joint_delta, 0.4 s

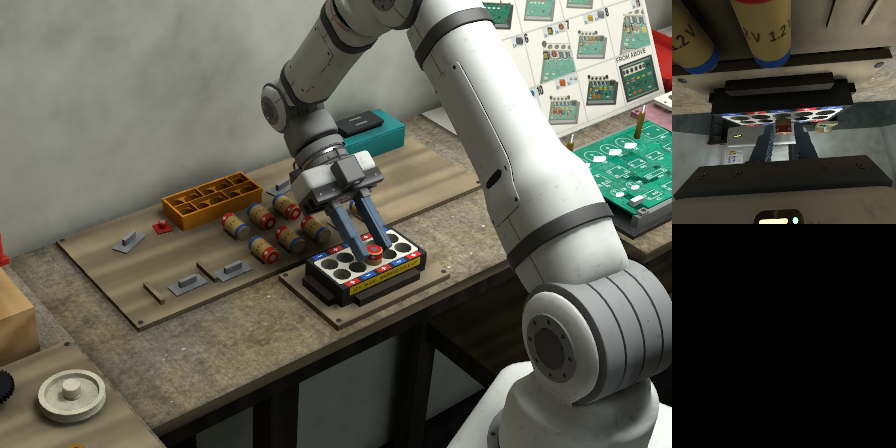R joints 29 51 91 -6 92 -5, 410 -214 51, -76 30 -58, -36 -93 -2, 28. Torso joints 463. Camera -92 792 848, 40 -72 -56, -86 -51 5

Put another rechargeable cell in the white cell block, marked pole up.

R491469504502484506504
